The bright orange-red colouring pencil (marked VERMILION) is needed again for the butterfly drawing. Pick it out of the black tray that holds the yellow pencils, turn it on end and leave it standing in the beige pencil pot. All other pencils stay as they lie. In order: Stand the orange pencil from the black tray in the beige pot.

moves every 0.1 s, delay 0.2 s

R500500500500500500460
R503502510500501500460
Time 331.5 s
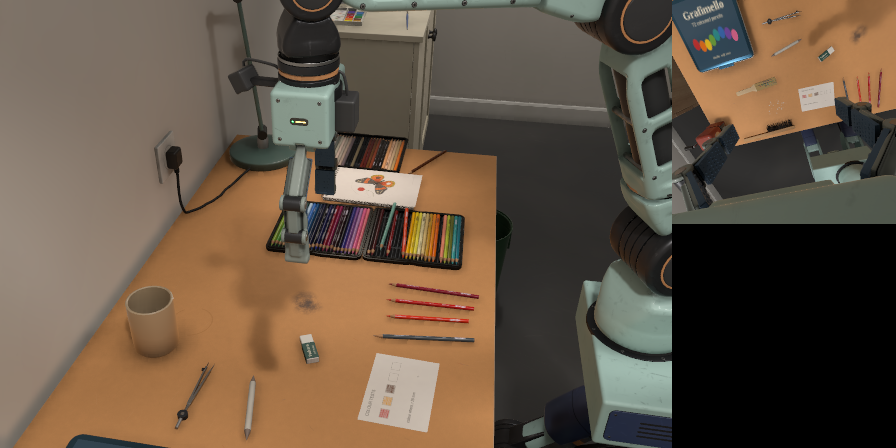C533 R493611426500600499518501598138e578553445

R508505525500501500460
R512508538500504500460
R514511545500508500460
R515513550500511500460
R516513552500514500460
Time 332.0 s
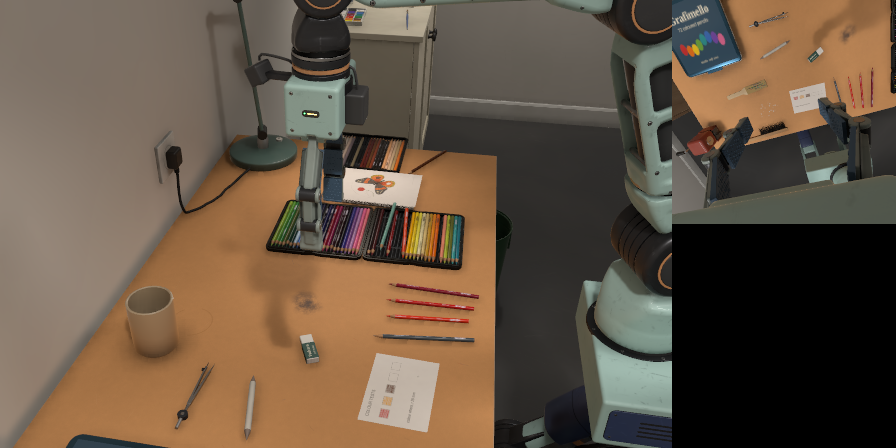C533 R497614438500600499523501597095e583551448

R516514552500517500460
R515515549501517500460
R515515549501517499469
R515516550501517499500
R515517549501517500500
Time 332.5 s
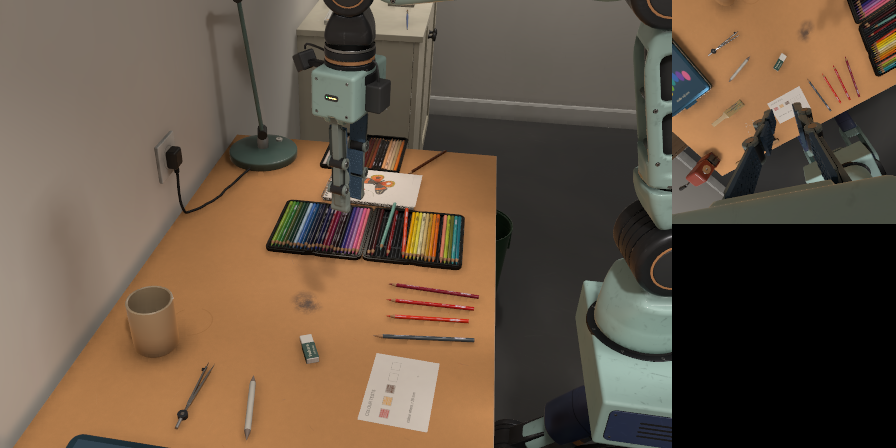C533 R505622466500600499550501587022e592548453

R516517549501517500500
R515517549500517500500
R514519549500517500500
R515520548501517500500
R515520548501517500500
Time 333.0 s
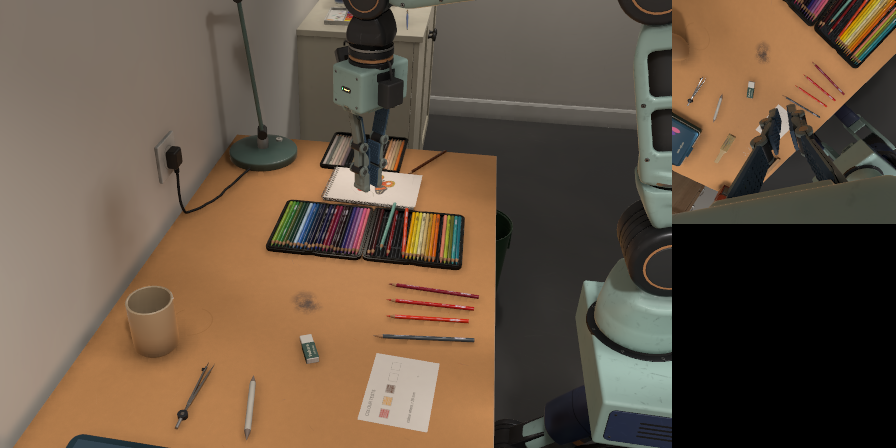C533 R513632494500600499575501566013e592548457

R515520548501516500500
R515522548501517500500
R515523548501517500500
R514523547501517500500
R514524547501517500500
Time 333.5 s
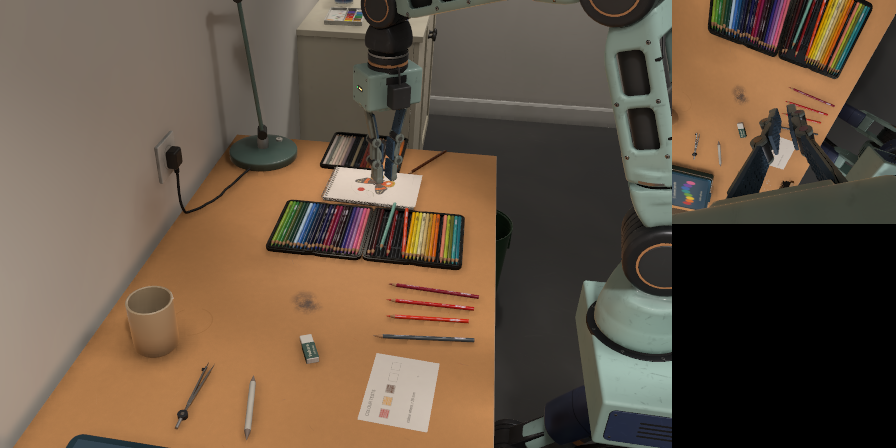C533 R520644521500600499593501538013e585551464

R514525547501517500500
R514526546501517500500
R514527545501517500500
R513528543501514500500
R512530542501511500500
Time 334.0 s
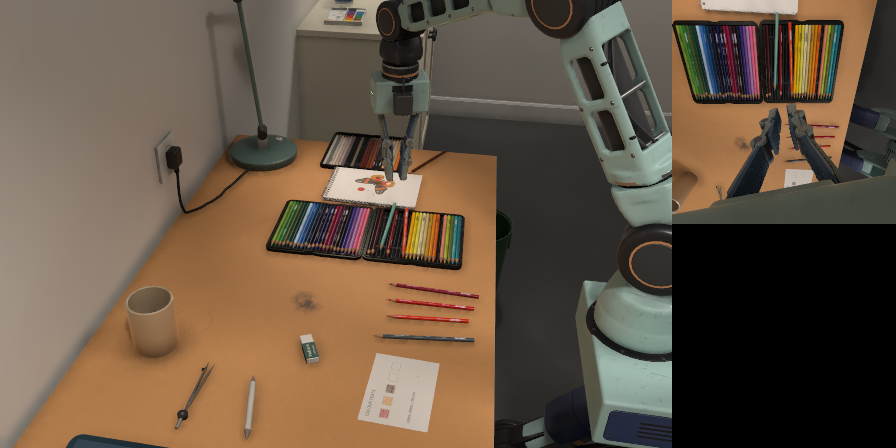C533 R528658547500600499600500506013e574558476

R512532541501508500500
R513534540501505500500
R511534535
R508532528
R505529520
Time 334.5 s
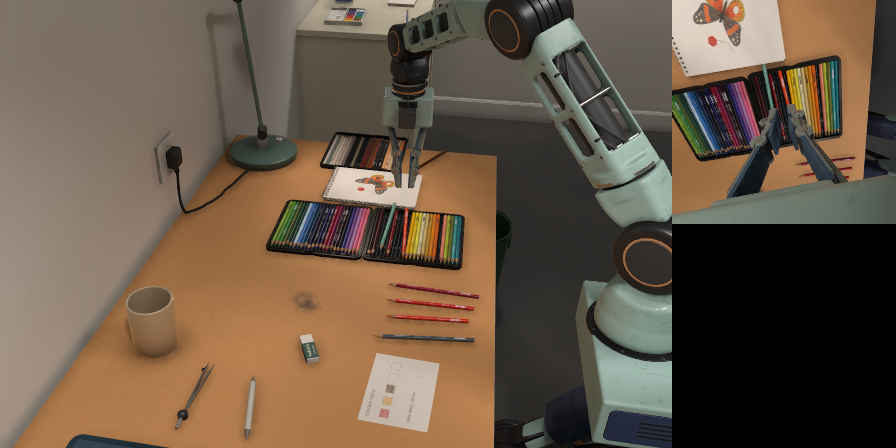C533 R534675570501600499599499489013e566571494

R503525513
R502517507
R501507503
hold
hold
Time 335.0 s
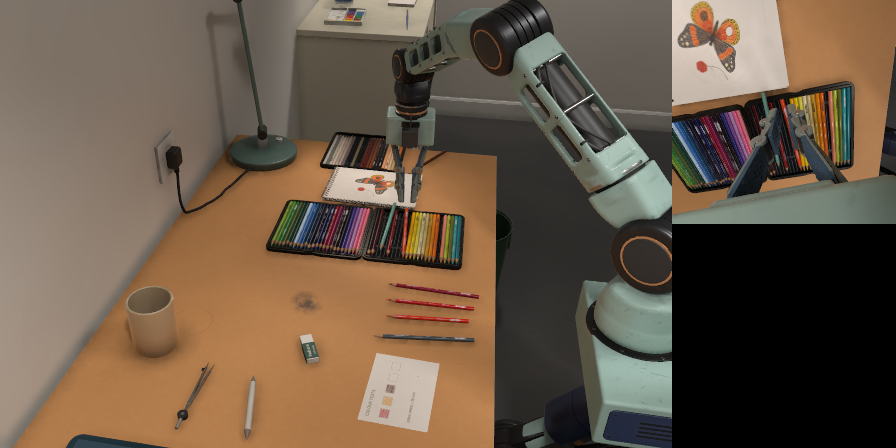C533 R537688578500600499599500489013e563580504

hold
R500501500
R500503499
R500505499500501500500
R499505499
R499505499
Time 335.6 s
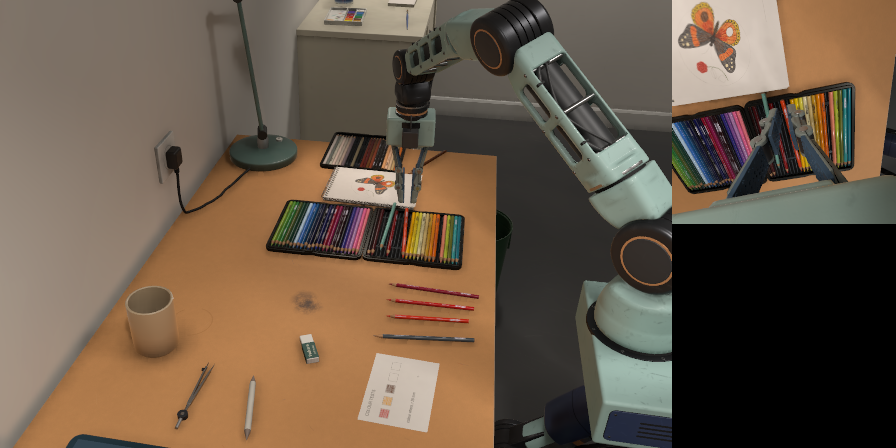C533 R537689578500600500599500489013e563580504

R500505499
R500505499
R500505499500501501500
R500505499
R500504500
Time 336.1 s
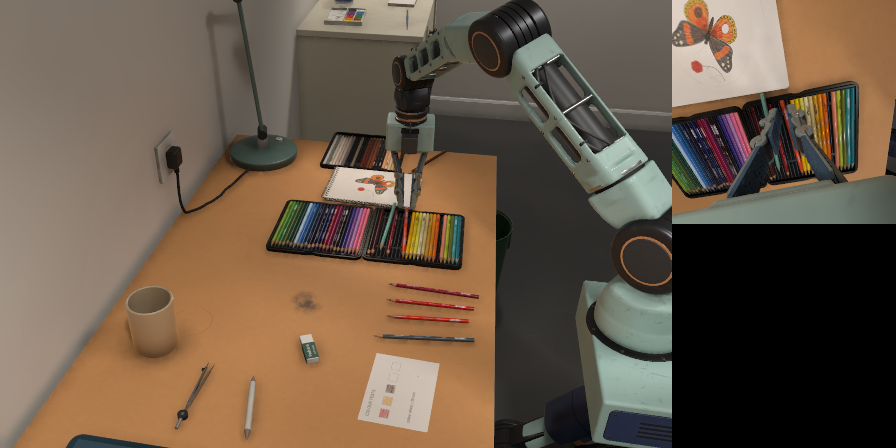C533 R536692578500600500599500488013e563581504

R500505500
R500505500
R500505499
R500505499
R500504500
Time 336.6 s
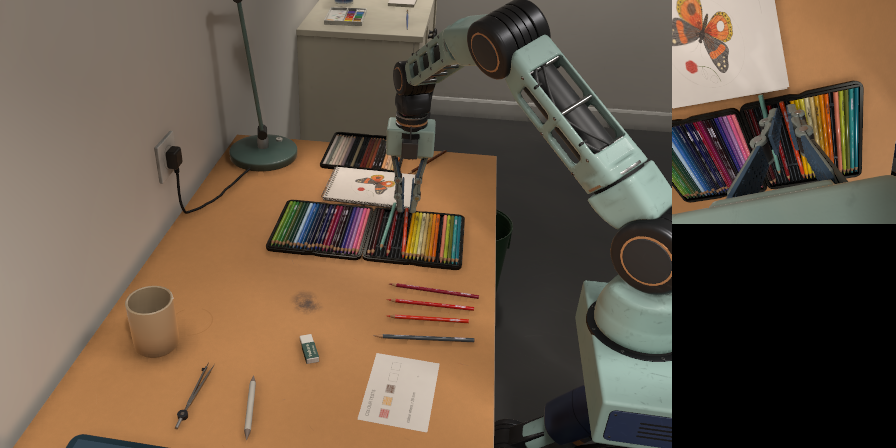C533 R536694577499600500599501488013e562582505

R500503500
R500502500
R500502500
R500502501
R500502501
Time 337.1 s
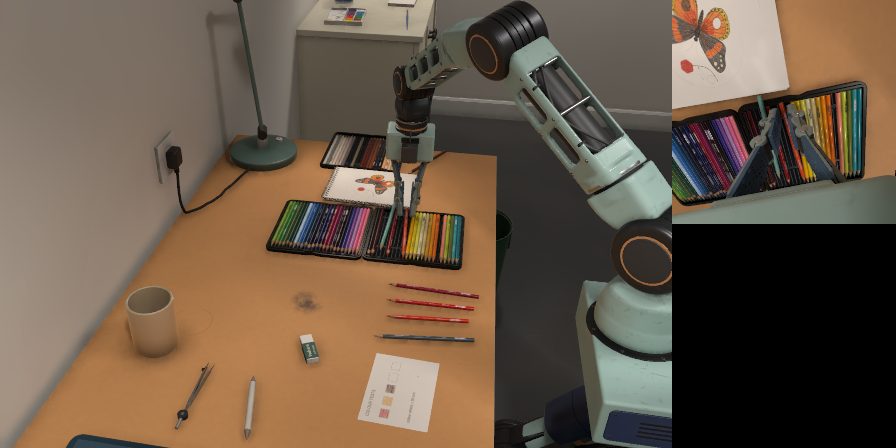C533 R536696577499600500599501488013e562583505

R500502500
R500503500
R500500500
hold
hold
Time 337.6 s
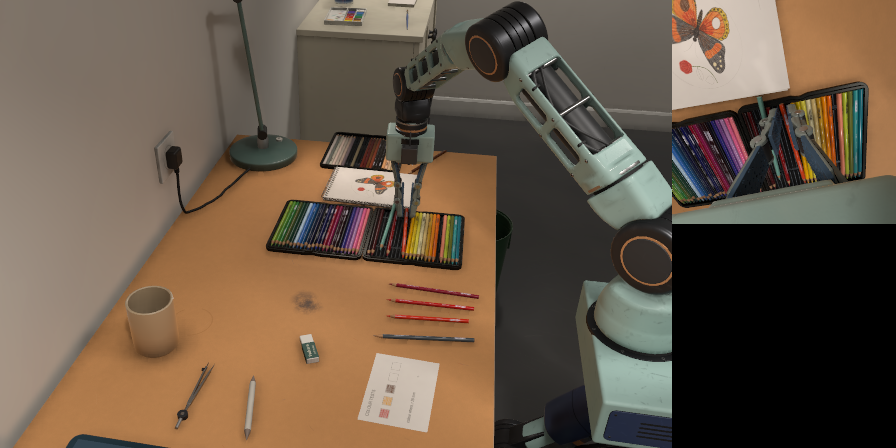C533 R536697577499600500599501488013e562583505

hold
hold
hold
R500501500
hold
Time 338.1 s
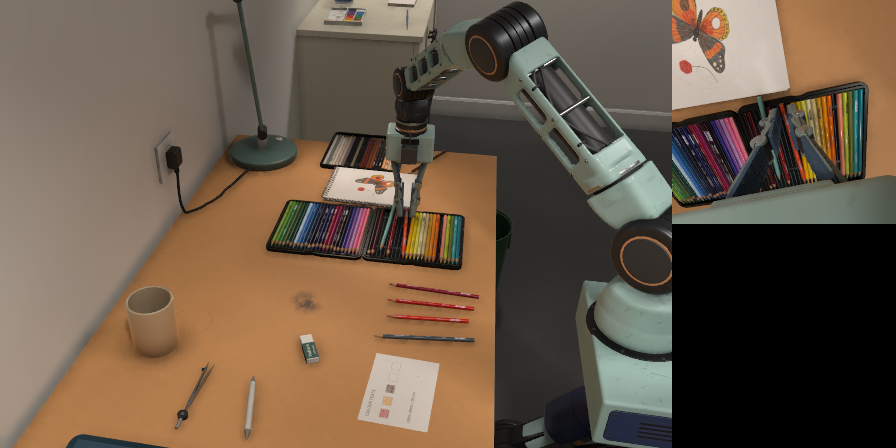C533 R536697577499600500599501488013e562583505

hold
R500501500500500500487
hold
hold
hold
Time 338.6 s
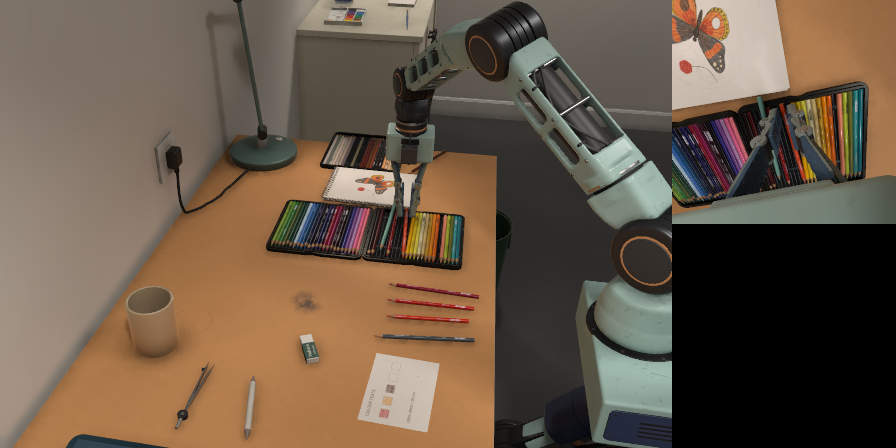C533 R536697577499600500599501488007e562583505

hold
hold
R500494500
R500486500
R500477500
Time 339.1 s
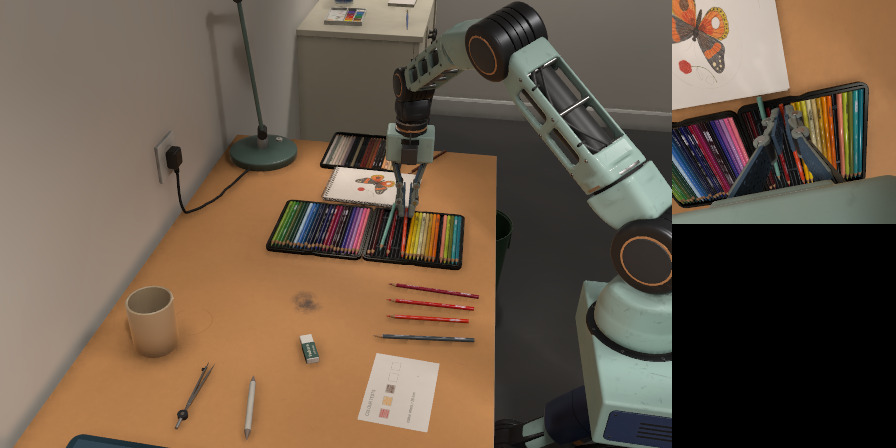C533 R536697577499600500599501488006e562583505

R500475499
R500484500
hold
hold
hold
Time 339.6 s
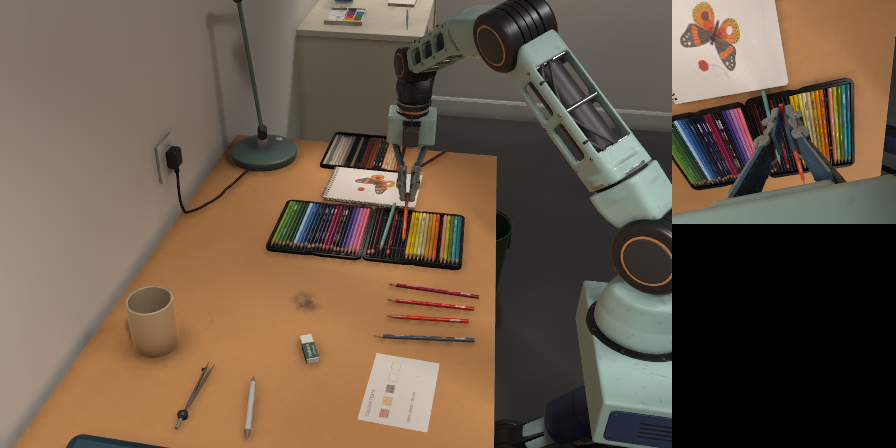C533 R536687577499600500599501488006e564579503

R493486494504499500500
R484473487509497501500
R476466480513496502500
R471469476514495502500
R466470472513495502500
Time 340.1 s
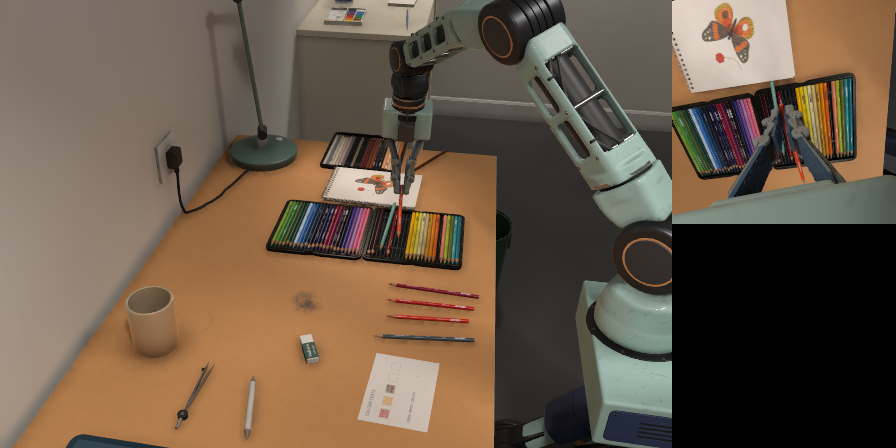C533 R532679573498600509600503491006e564573496

R465474471512495502500
R464476471512495502500
R463476470512496502500
R462477469512496502500
R463479470512495501500
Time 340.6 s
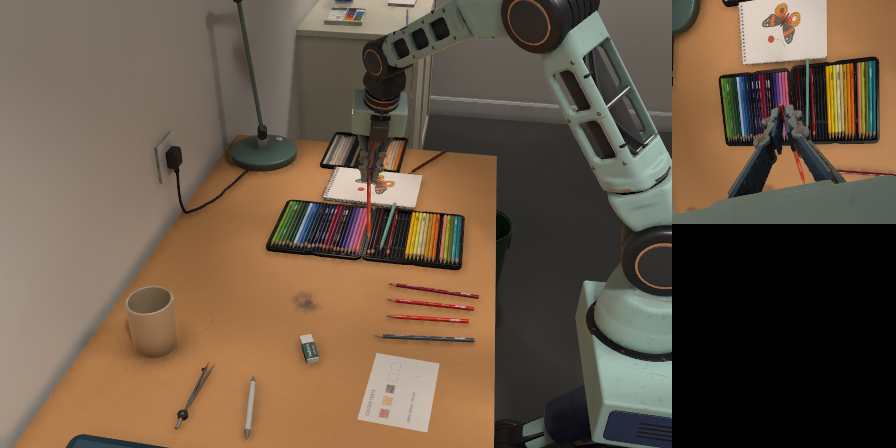C533 R513664557491594533600509502006e566561473

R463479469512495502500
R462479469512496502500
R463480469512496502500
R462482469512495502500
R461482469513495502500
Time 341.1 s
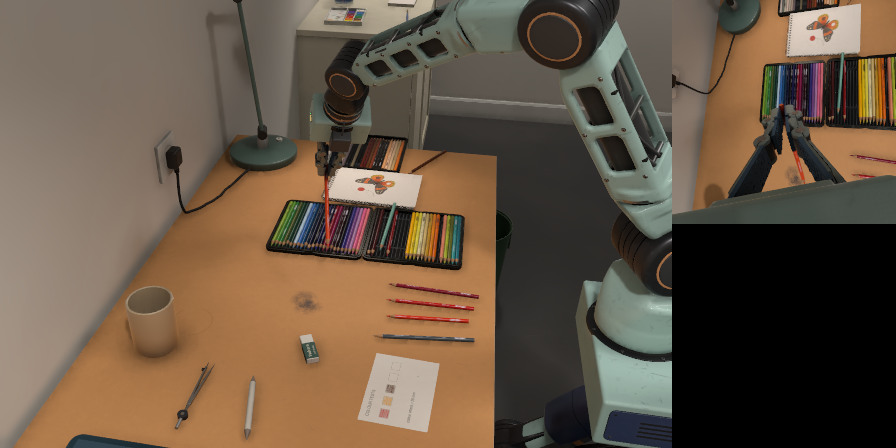C533 R493652540484584553599511512006e566558453

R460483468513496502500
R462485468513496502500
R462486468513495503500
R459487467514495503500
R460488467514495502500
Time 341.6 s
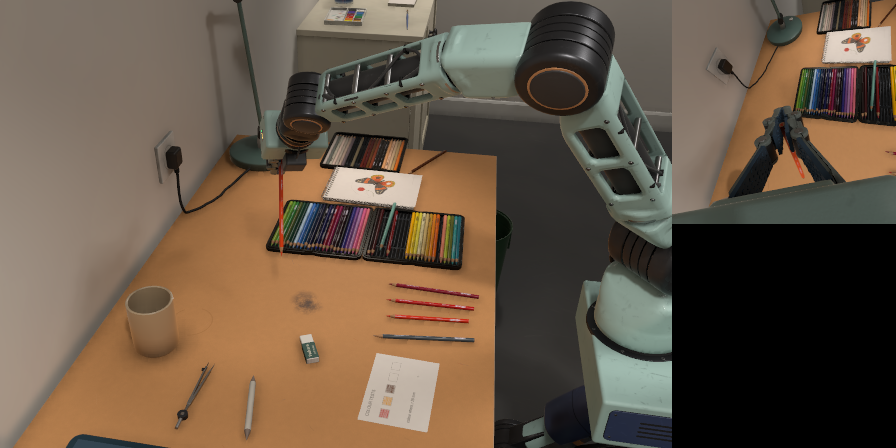C533 R472643522475568569597511524003e561564433

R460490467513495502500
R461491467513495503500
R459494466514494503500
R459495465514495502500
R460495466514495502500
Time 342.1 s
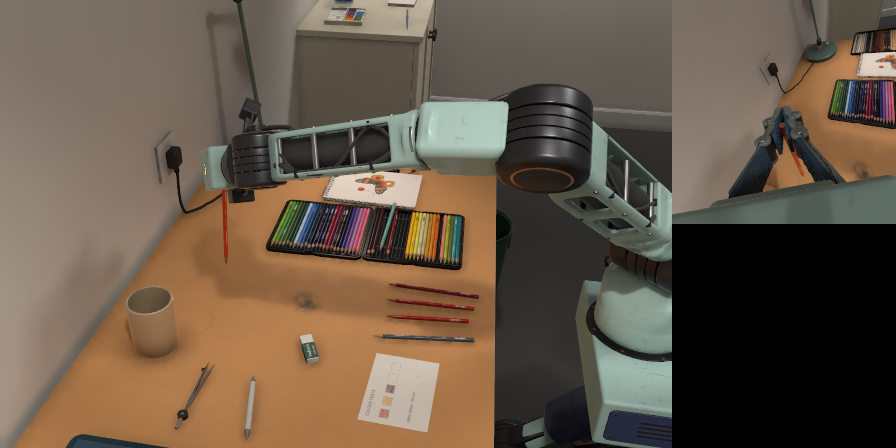C533 R450637503465548581593509535003e553579415

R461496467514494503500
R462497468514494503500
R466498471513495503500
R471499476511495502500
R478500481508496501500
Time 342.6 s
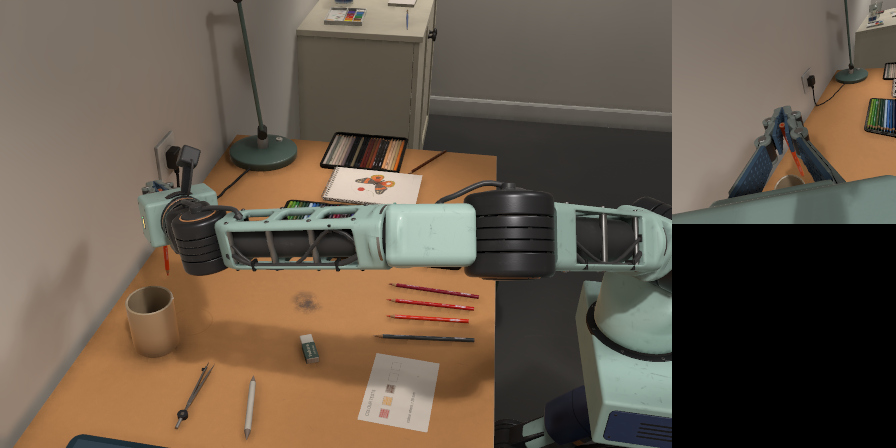C533 R429635484456524587589502545003e545600404

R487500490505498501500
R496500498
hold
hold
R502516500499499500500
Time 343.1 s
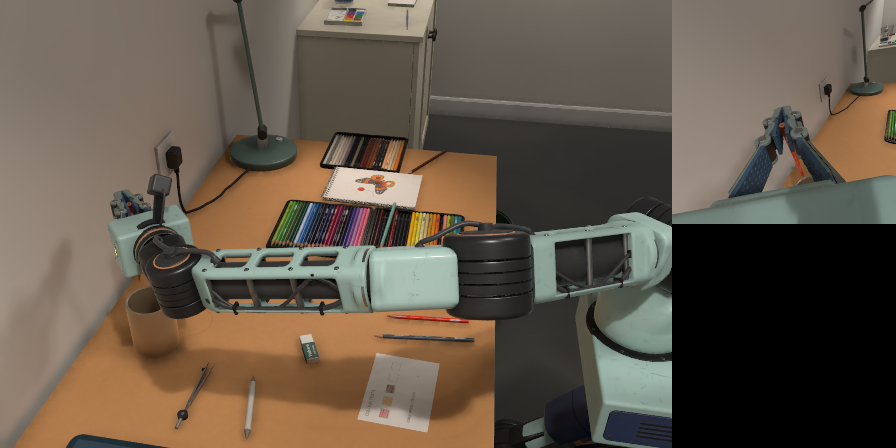C533 R421635478452514587588499548003e540612403

R503532501
R502539501
R500540501499500500500
R500535501
R500529501
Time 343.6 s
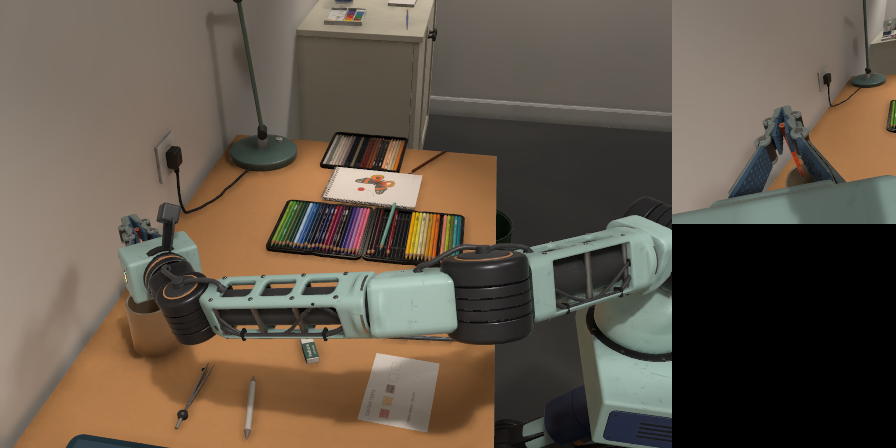C533 R422649478452515586587500549003e540617400

R499521501
R499515501
R500508501
hold
hold
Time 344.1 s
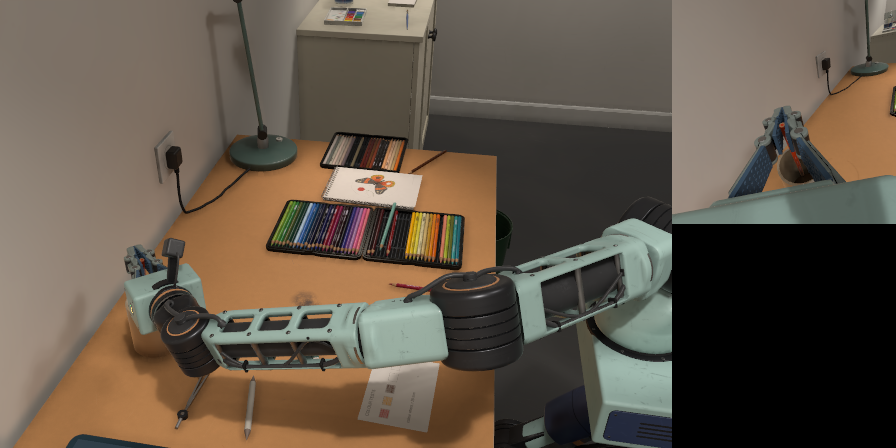C533 R422661479452515586587500549003e539626400

hold
R500501500
R500502500
R500502500
R500502500
R500502500
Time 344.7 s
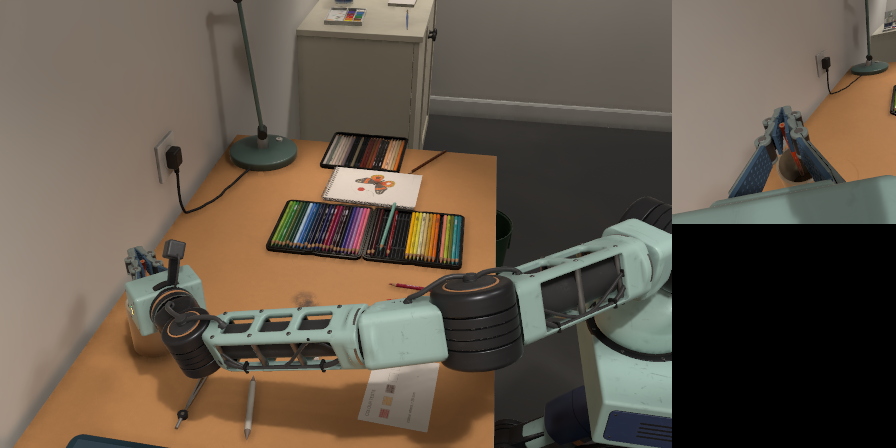C533 R422662479452516586587500549003e538626400

R500503500
R500503500
R500503500
R500502500
R500502500
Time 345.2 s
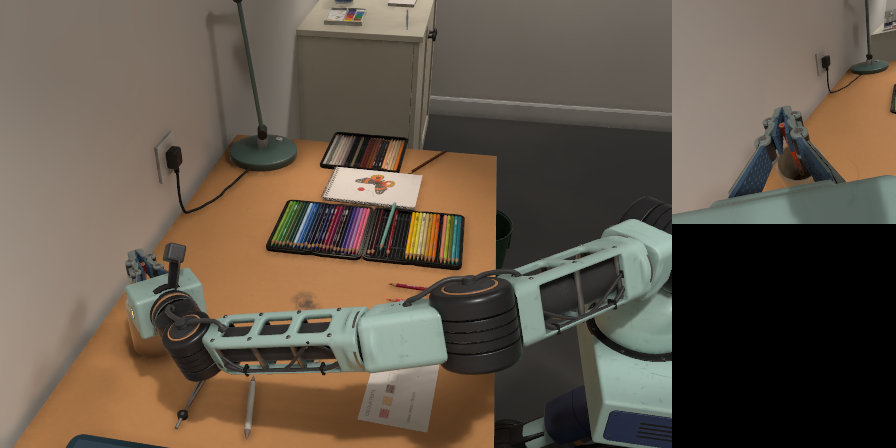C533 R422663479452515586587500549003e538627400

R500502500
R500503500
hold
R500500500
hold
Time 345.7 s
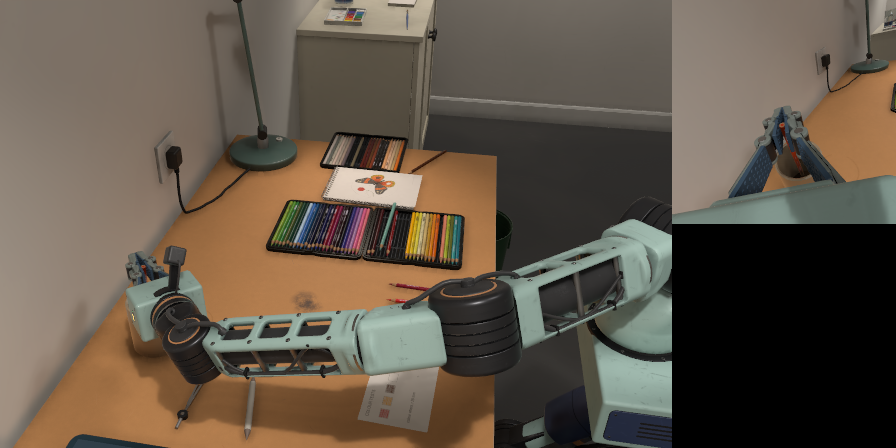C533 R422664479452515586587500549003e538628400

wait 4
R500500500500500500516
hold
hold
hold
R502498496500500500540
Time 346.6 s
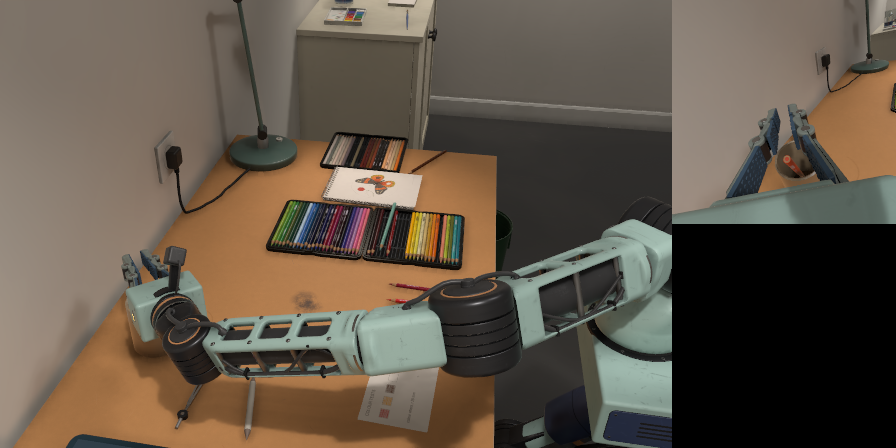C533 R422664479452515586587500549022e538628400

R508494486500500500540
R513487476500500500540
R515478471500500500540
R515472473500500500540
R511473480500501500540
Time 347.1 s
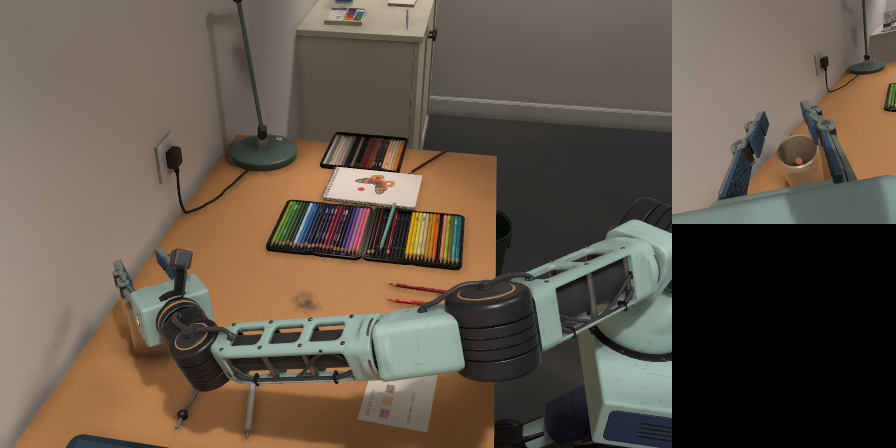C533 R426660471451515586587500549060e542625396

R507477487500501500540
R503488494500500500540
R501497499500500501528
hold
hold
